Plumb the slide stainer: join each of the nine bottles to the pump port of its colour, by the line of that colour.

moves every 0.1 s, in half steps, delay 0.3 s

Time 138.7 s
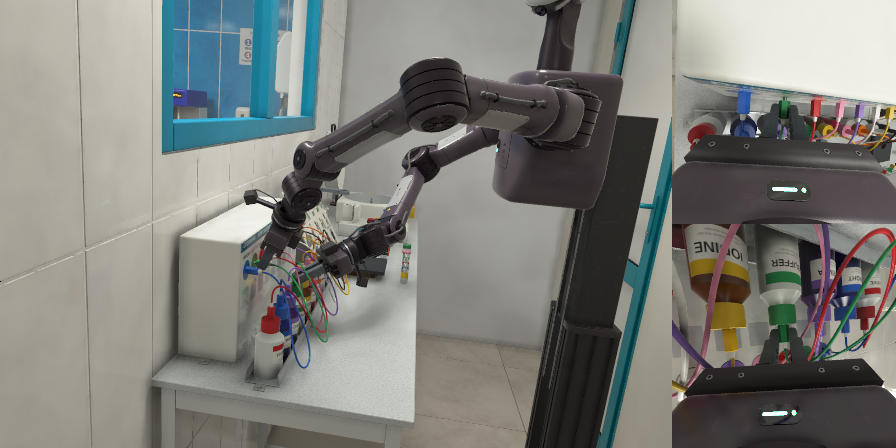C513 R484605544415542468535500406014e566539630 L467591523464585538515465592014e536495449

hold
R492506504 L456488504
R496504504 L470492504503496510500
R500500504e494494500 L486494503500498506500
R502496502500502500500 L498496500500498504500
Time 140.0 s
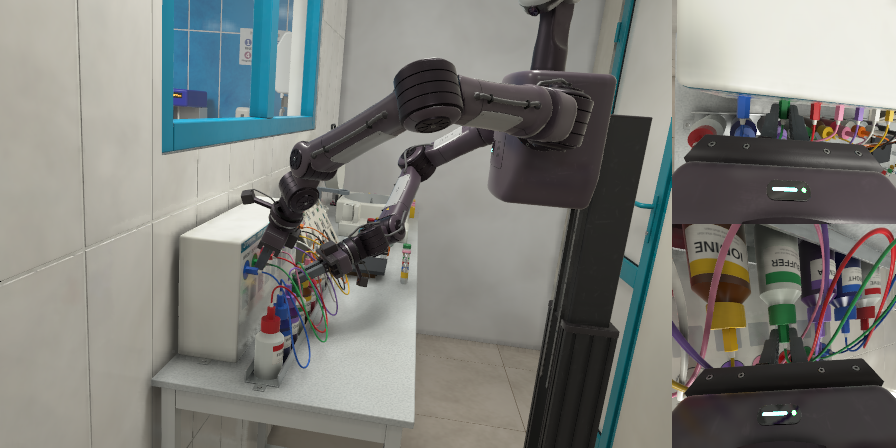C513 R484605544415542468535500406014e566538631 L466591523464585538515465592014e537495448

hold
hold
hold
R510498505 L506488496
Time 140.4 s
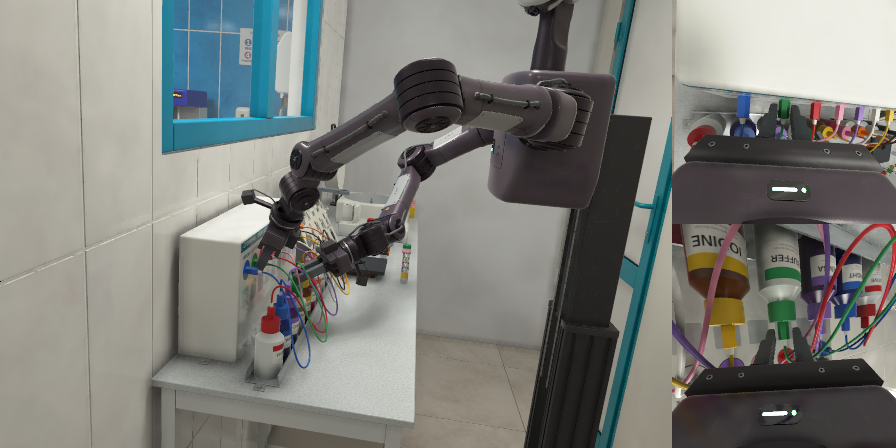C513 R484604543415541468535500406031e566538631 L466591523464585538515465592031e537495447

R527488513 L515466485
R549476519 L535446474e526466464
R569468524 L560440465
R580464528500500500529 L582452461500500500529
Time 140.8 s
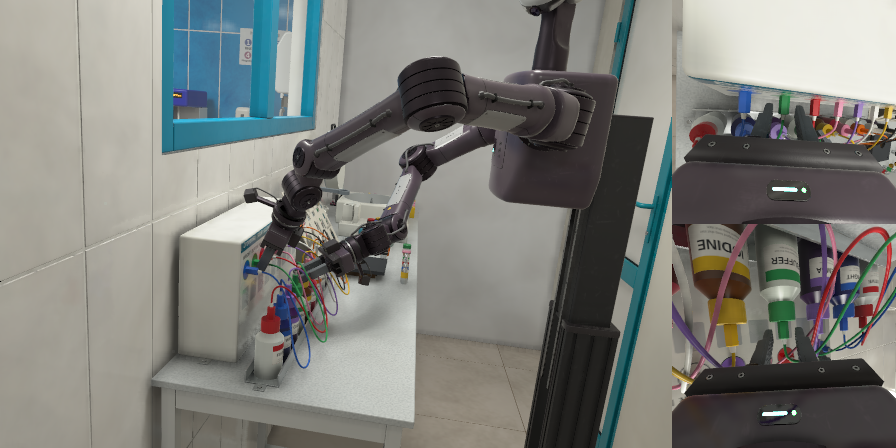C513 R485604544415542468535500406031e566538632 L467589522464585538515465592031e538494447

R578462530e524480543 L594476465e556508435
R576460528e524478539 L598494466e561522439
R572458526e526482535 L598500466
R571454522e528484532 L598496466
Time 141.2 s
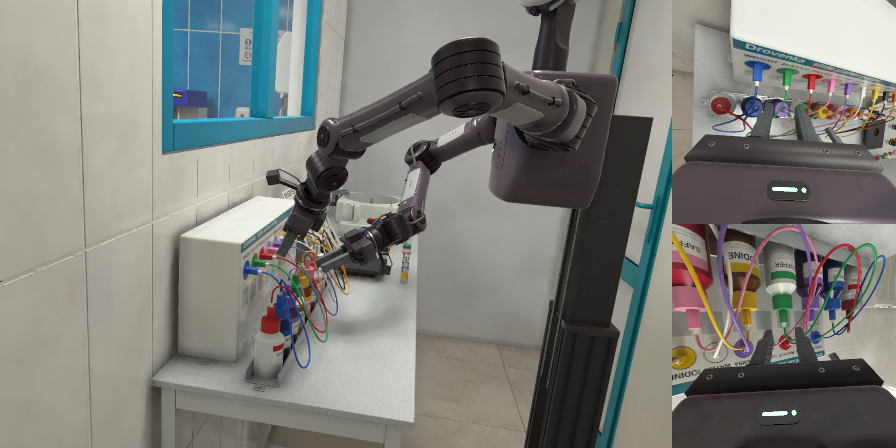C513 R500597550415542468535500406031e571535641 L481578514463585538515465592031e547488434

R569448520e526486529 L600492468
R559450515e521490521 L589486471
R544456508e515494513 L571482474
R526472505e508496508 L543484484
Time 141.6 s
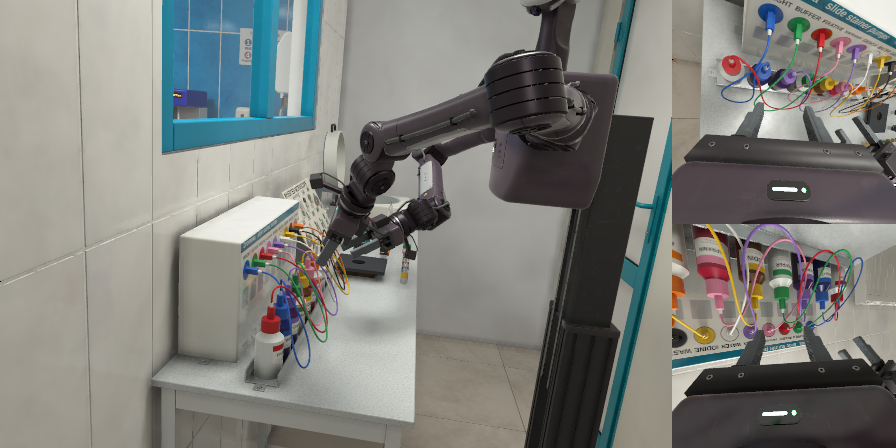C513 R516587555415542468536500407060e577531649 L503577507463585538515465592060e563492421

R510488503 L518494493
R500498502
hold
hold
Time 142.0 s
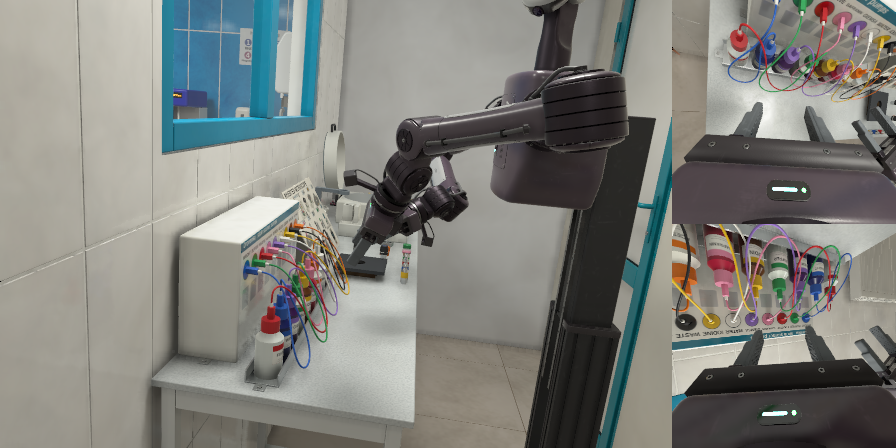C513 R524579556415542468535500406060e581529653 L516574502463585539515464592060e578497413

hold
hold
R508498500 L506498502
L504498504
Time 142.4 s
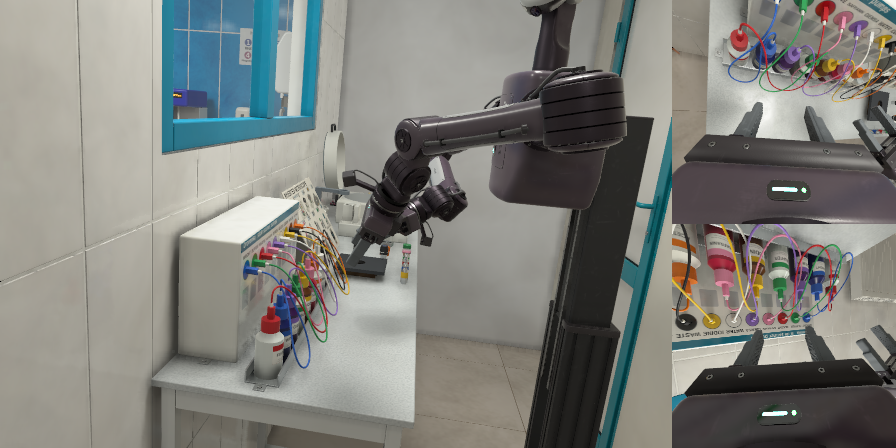C513 R524579557415542468535500406060e581529653 L515574502464585538515465592060e579497413

hold
R504500502 L502498502
hold
hold
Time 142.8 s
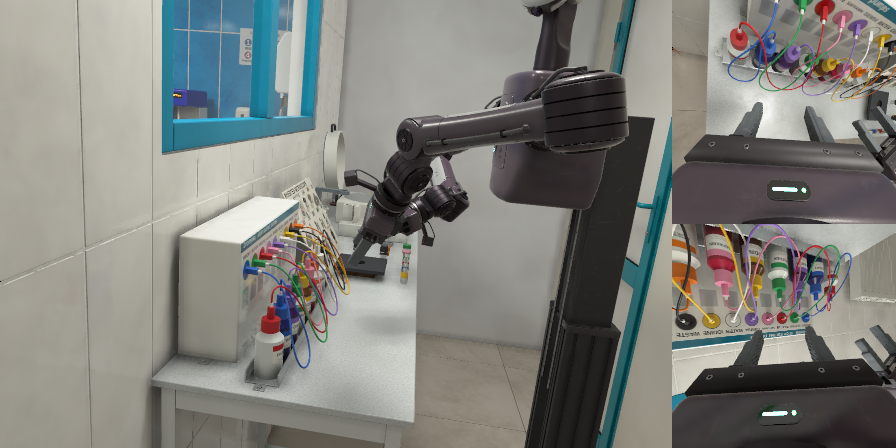C513 R524579556415542468535500407060e581529653 L516574502464585538515465592060e579497413

hold
hold
hold
hold
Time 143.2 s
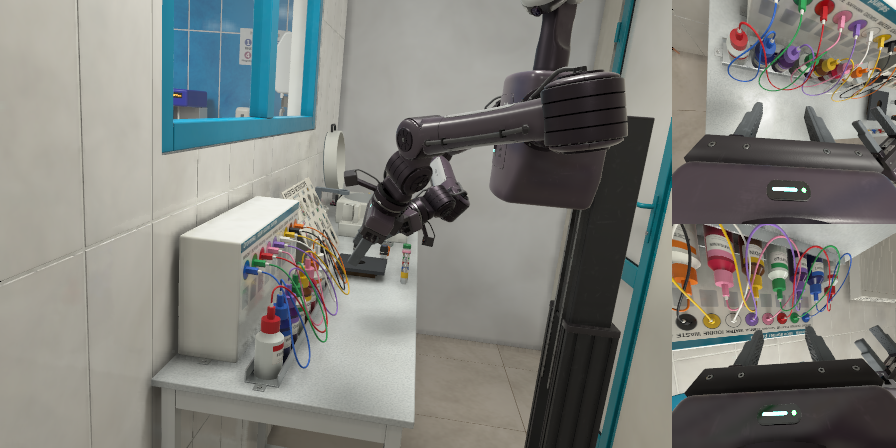C513 R525579556415542468535500406060e581530653 L516574502464585538515465592060e579497413

hold
hold
hold
hold
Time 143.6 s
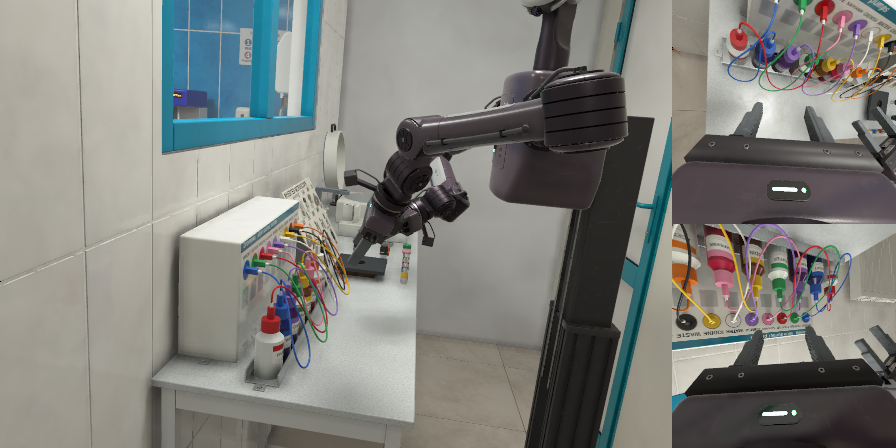C513 R525579556415542468535500406060e581530653 L516574502464585538515465592060e579497413

hold
hold
hold
hold
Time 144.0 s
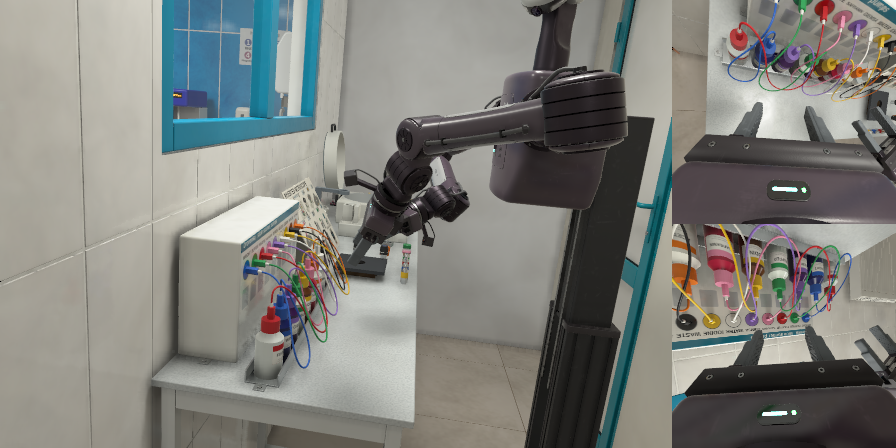C513 R525579556415542468535500406060e581530653 L516574502464585538515465592060e579497413

done
